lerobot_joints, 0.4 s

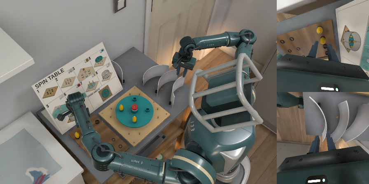R joints 123 78 -112 127 -79 94 -49, 337 -316 152, 0 0 -100, 99 14 0, 24. L joints 92 23 -95 57 94 -87 -97, 604 186 81, 0 0 -100, 76 -65 0, 31. Torso joints 343. Base. Camera 12 646 1282, 31 -52 -80, -84 -54 2
{"right_j1.pos": 122.6, "right_j2.pos": 77.7, "right_j3.pos": -112.2, "right_j4.pos": 127.4, "right_j5.pos": -78.9, "right_j6.pos": 93.6, "right_j7.pos": -49.2, "right_grip.pos": 21, "left_j1.pos": 91.6, "left_j2.pos": 23.3, "left_j3.pos": -95.4, "left_j4.pos": 56.8, "left_j5.pos": 93.8, "left_j6.pos": -86.9, "left_j7.pos": -97.4, "left_grip.pos": 28, "t1.pos": 343.3, "forward.pos": 0.0, "left.pos": 0.0, "turn_left.pos": 0.0}

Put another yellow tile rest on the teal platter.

{"right_j1.pos": 122.6, "right_j2.pos": 77.8, "right_j3.pos": -112.2, "right_j4.pos": 127.5, "right_j5.pos": -78.9, "right_j6.pos": 93.7, "right_j7.pos": -49.2, "right_grip.pos": 21, "left_j1.pos": 88.5, "left_j2.pos": 23.0, "left_j3.pos": -95.6, "left_j4.pos": 56.4, "left_j5.pos": 92.1, "left_j6.pos": -84.1, "left_j7.pos": -97.3, "left_grip.pos": 28, "t1.pos": 343.3, "forward.pos": -0.2, "left.pos": 0.2, "turn_left.pos": 0.0}
